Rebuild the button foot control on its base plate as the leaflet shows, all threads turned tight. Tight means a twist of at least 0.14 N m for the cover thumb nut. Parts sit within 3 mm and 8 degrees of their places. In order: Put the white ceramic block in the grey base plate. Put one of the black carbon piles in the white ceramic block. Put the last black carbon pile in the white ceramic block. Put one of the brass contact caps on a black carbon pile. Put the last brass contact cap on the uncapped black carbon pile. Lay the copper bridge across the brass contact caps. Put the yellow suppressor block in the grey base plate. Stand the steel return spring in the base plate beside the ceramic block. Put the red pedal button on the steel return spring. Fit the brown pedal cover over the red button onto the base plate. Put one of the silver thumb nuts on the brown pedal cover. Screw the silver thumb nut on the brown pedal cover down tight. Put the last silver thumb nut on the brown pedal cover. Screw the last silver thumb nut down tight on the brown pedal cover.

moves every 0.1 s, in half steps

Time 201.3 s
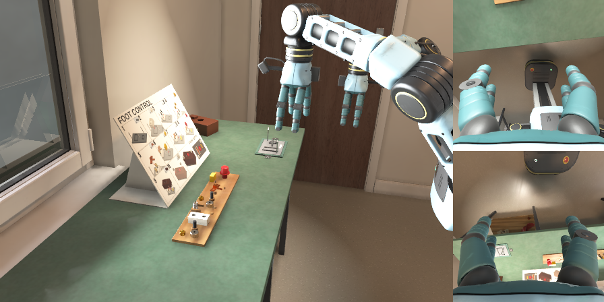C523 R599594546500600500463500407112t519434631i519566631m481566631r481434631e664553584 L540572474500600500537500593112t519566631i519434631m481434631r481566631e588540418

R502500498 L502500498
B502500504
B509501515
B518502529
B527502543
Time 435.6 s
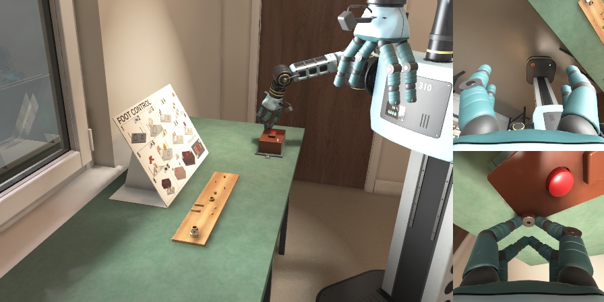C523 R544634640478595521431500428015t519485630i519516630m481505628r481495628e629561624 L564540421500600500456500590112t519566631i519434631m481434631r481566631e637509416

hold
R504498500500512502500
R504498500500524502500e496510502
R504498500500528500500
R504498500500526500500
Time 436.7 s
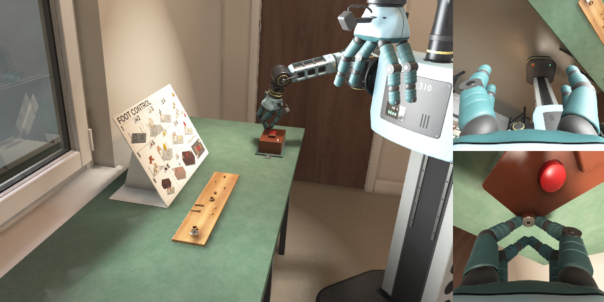C523 R544634641482595525419500442015t519485630i519516630m481505628r481495628e628562625 L564540421500600500456500590112t519566631i519434631m481434631r481566631e637509416

R504498500500512500500
R504498500500522500500
R506498500500526500500
R504498500500524500500
R504498500500516502500
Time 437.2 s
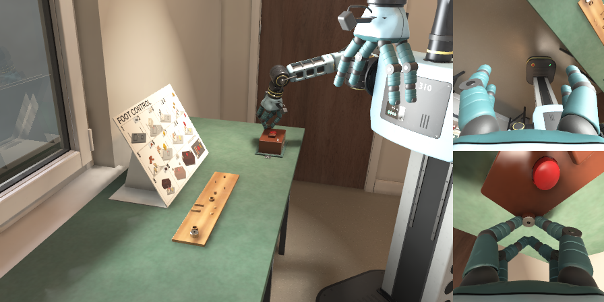C523 R545634641486595527412500453015t519485630i519516630m481505628r481495628e627562625 L564540421500600500456500590112t519566631i519434631m481434631r481566631e637509416

hold
R502498498500504500500
hold
hold
Rt500515495i501477489m500482490r500518490
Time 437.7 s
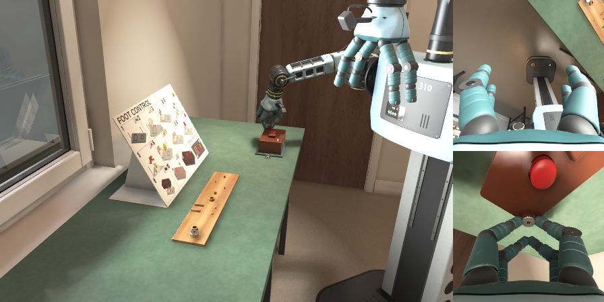C523 R545634641487595528410500456015t519485630i519516630m481505628r481495628e626562625 L564540421500600500456500590112t519566631i519434631m481434631r481566631e637509416

R502496498500498502500t500505498i500492497m500494497r500506497
Rt500499500i500501500m500501500r500499500
Rt500497500i500503500m500503500r500497500
Rt500496500i500505500m500505500r500495500
Rt500493500i500508500m500512501r500488501
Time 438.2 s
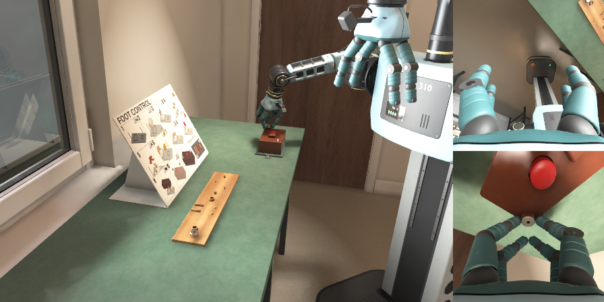C523 R545633641486595528410500455023t518480631i519520630m481509629r481491629e627562625 L564540421500600500456500590112t519566631i519434631m481434631r481566631e637509416

Ri500505501m500513502r500488502
Rt500498500i500502501m500511502r500489502
Rm500507501
hold
R502498500500496500500
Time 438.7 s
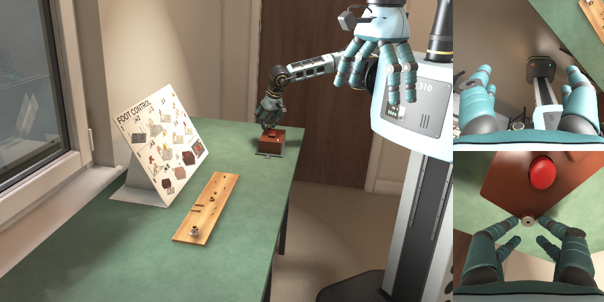C523 R545633641486595527410500455030t518477631i519523631m481521631r481479631e626562625 L564540421500600500456500590112t519566631i519434631m481434631r481566631e637509416

R502492498500482500500r500499500
R500488498500460500500m500501500e518500495
R498484494500424500500e527496490 Le500502500
R493486490500392500500e531494488
R495490488500372500500e529500490
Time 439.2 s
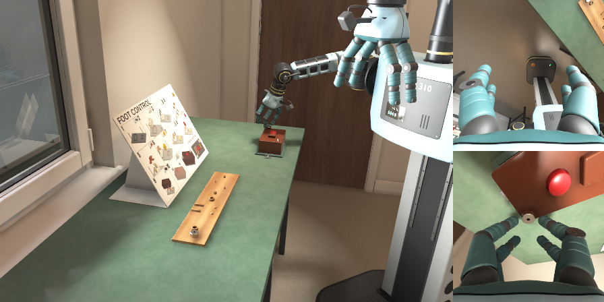C523 R543631640475595517442500418029t518477631i519523631m481522631r481478631e630561624 L564540421500600500456500590112t519566631i519434631m481434631r481566631e636509416

R495494486500364500500e520508493 Le502498498
R499502486500362502500e508518498
R501508486500366502500e492524502
R503510488500388502500e486522505
R503510490500416502500e486516505
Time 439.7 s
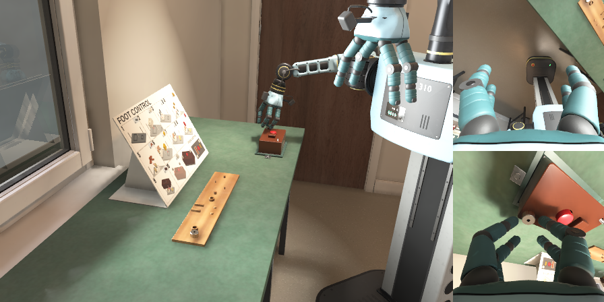C523 R543632636471595489533499406029t518477631i519523631m481522631r481478631e632564624 L564540421500600500456500590112t519566631i519434631m481434631r481566631e636509416

R504508494500452502500e490512503
hold
hold
hold
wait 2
Rt500505500i500493499m500495500r500505500
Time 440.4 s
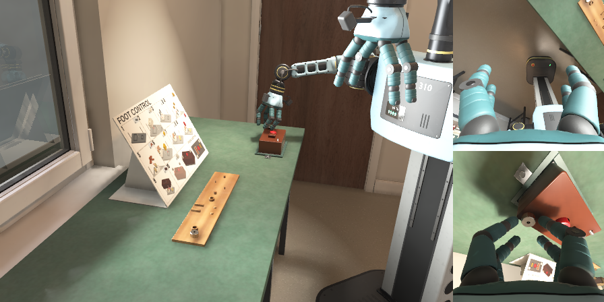C523 R543633636472595485546500411029t518477631i519523631m481522631r481478631e631566624 L564540421500600500456500590112t519566631i519434631m481434631r481566631e637509415

Rt500511500i500488499m500489500r500511500
Rt500503500i500496499m500498500r500502500
Rt500507498i500487496m500488496r500512496
Rt500514493i500477489m500480490r500520490
Rt500520491i500470484m500472485r500528485
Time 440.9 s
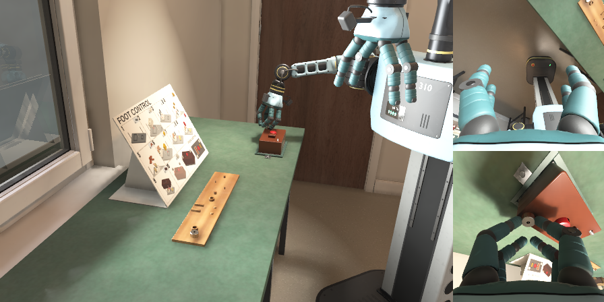C523 R543633636472595485546500411016t518484630i519516630m481506627r481494627e631566624 L564540421500600500456500590112t519566631i519434631m481434631r481566631e637509415

R502498500502502500500t500518491m500479488r500521488
R502498502502514500500t500520491i500469484m500482490r500518490
R502498502500528500500
R500498504500538500500
R500498504500540500500
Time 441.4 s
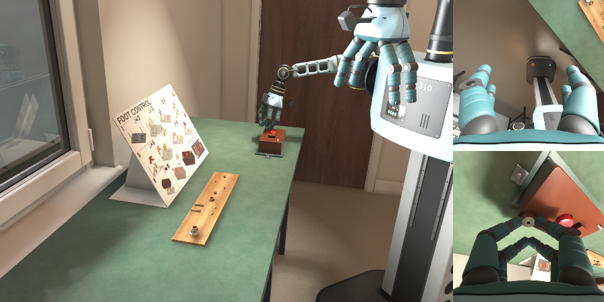C523 R543634636471595490531500405015t518484630i519516630m481505626r481495627e631565624 L564540421500600500456500590112t519566631i519434631m481434631r481566631e637509415

R500498502500528500500
hold
R502498500
hold
hold
R502498500500512500500e502504500
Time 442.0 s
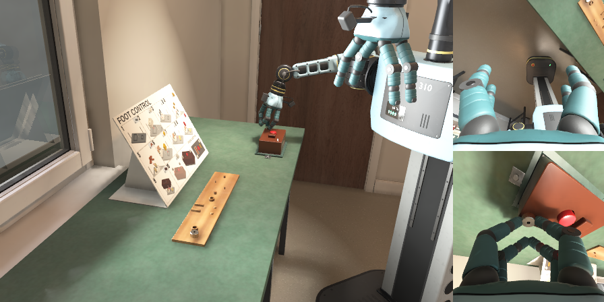C523 R543634637470595493523500403015t518484630i519516631m481505627r481495627e632563624 L564540421500600500456500590112t519566631i519434631m481434631r481566631e636509415

R502498502500524500500
R502498502500530500500
R502498502502526500500
R502498502502516500500
hold
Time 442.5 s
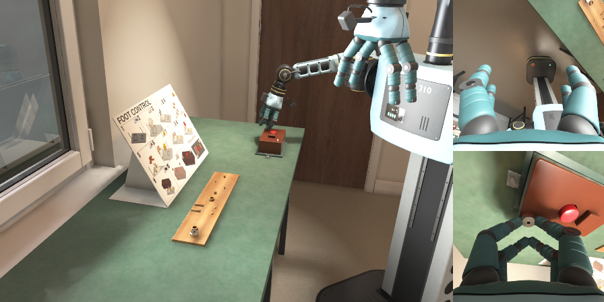C523 R543634637470595498506500400015t518484630i519516631m481505627r481495627e632563623 L564540421500600500456500590112t519566631i519434631m481434631r481566631e636510416

R502498500
R502498500500502502500
hold
hold
R502498500500512500500
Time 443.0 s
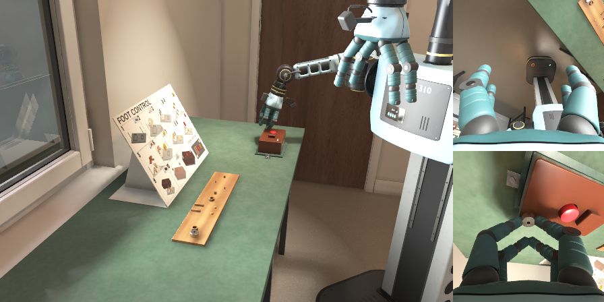C523 R543634637469595499505500400015t518484630i519516631m481505627r481495627e632563623 L564540421500600500456500590112t519566631i519434631m481434631r481566631e636510416

R502498502500524500500
R502498502500528500500e502498500
R502498502500526500500
hold
Rt501519492i499469483
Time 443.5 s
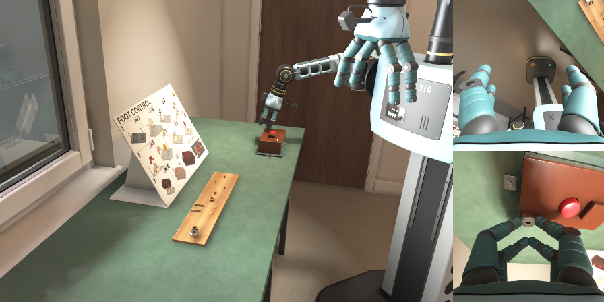C523 R543634638470595503489500401015t518484630i519515631m481505627r481495627e632562623 L564540421500600500456500590112t519566631i519434631m481434631r481566631e636510416

hold
hold
R502498502500514500500
R502498502500524500500
R502498504500530500500
R502498502500526500500
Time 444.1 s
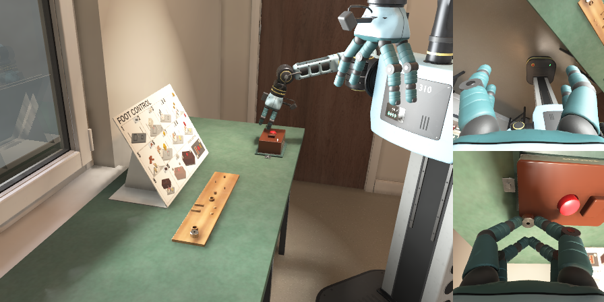C523 R543634638470595506478500402015t519484630i519515630m481505627r481495627e632561623 L564540421500600500456500590112t519566631i519434631m481434631r481566631e636510416

R500498502502518500500
hold
hold
R500500500500500502500
hold
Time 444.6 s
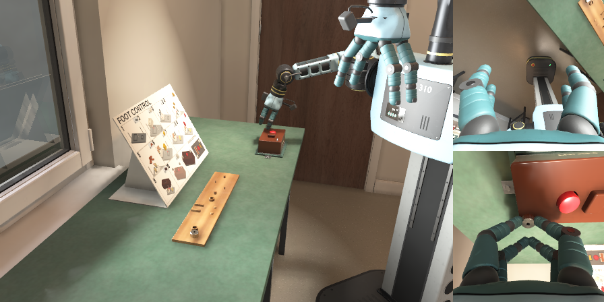C523 R543633639471595509471500404014t519484630i519515630m481505627r481495627e632560623 L564540421500600500456500590112t519566631i519434631m481434631r481566631e636510416

hold
R500498500t500514494i499476488m500486492r500514492
R500496500500498500500t500505498i500492497m500495498r500505498
Rt500499500i500501500m500501500r500499500
Rt500497500i500503500m500503500r500497500
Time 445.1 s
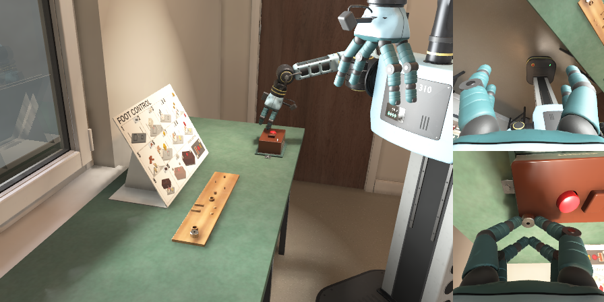C523 R543633639471595509472500404018t519483630i519517631m481507627r481494627e632561623 L564540421500600500456500590112t519566631i519434631m481434631r481566631e636510416

Rt500495500i500505500m500505500r500495500
Rt500494500i500505500m500510502r500490502
Ri500505500m500511503r500488503
Rt500499500i500503500m500510503r500489503
Ri500501500m500507502r500492502
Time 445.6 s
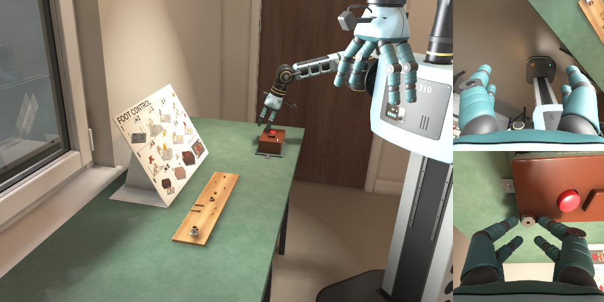C523 R543633639471595509472500404029t519477630i519523631m481518630r481481630e632561623 L564540421500600500456500590112t519566631i519434631m481434631r481566631e636510416

R502496500m500505501
R502486500t500500501m500503501r500497501
R502474500e508500498
R502460498e506498498
R502450498e510494495
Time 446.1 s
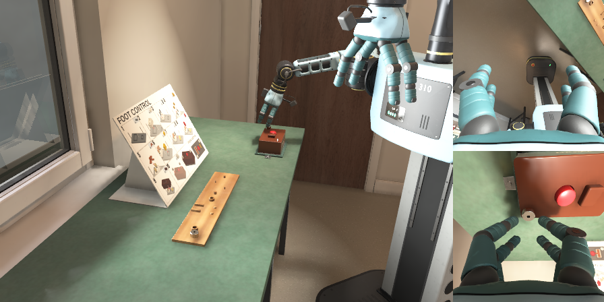C523 R543628639470595509472500404029t519477631i519523631m481522631r481478631e633560623 L564540421500600500456500590112t519566631i519434631m481434631r481566631e636509416

R502454498 Le500500500
R504468498e504494498
R502480500
hold
hold
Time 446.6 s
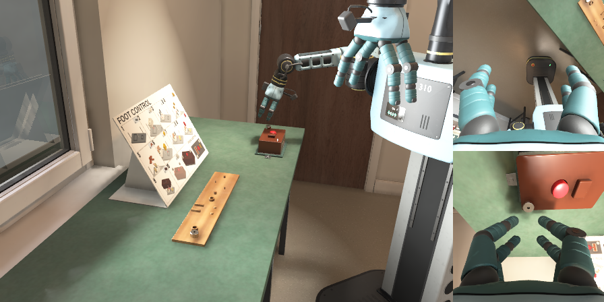C523 R543623639471595509472500404029t519477631i519523631m481522631r481478631e634559623 L564540421500600500456500590112t519566631i519434631m481434631r481566631e636509416

hold
B501501499
B507506492
B519514479
B532523465
B541530457
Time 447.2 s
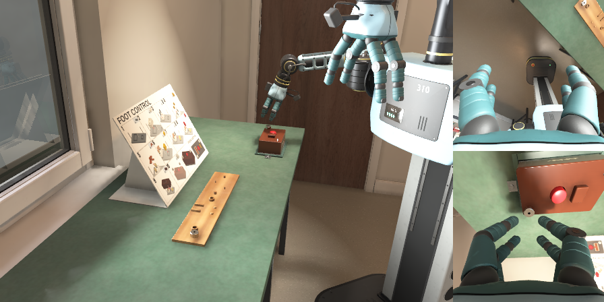C523 R547623637471595510466499406029t519477631i519523631m481522631r481478631e636559615 L556539419500600499462500592112t519566631i519434631m481434631r481566631e627509408

B543532454
B540529457
R502502504 B532523465
B520515478
hold
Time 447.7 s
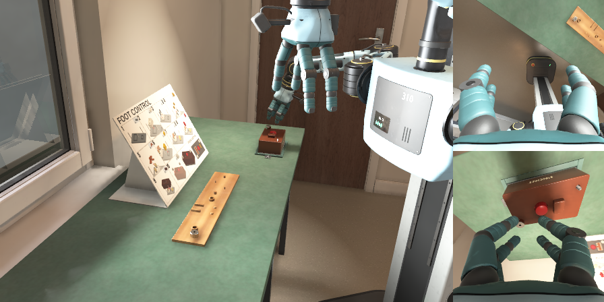C523 R552623629473595515454500411029t519477631i519523631m481522631r481478631e639559596 L530541411501600500475500597112t519566631i519434631m481434631r481566631e601509393

hold
hold
hold
hold
hold
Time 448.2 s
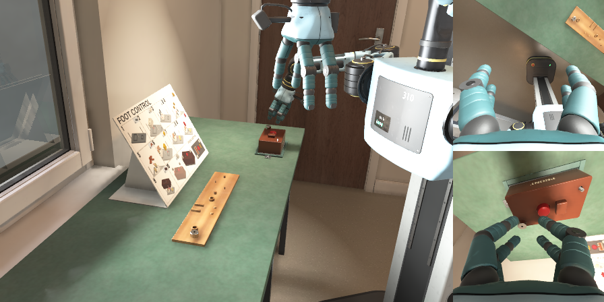C523 R552623630473595514454500411029t519477631i519523631m481522631r481478631e639559596 L531540412500600500475500597112t519566631i519434631m481434631r481566631e601509393

hold
hold
hold
hold
hold
R500488492500498500500
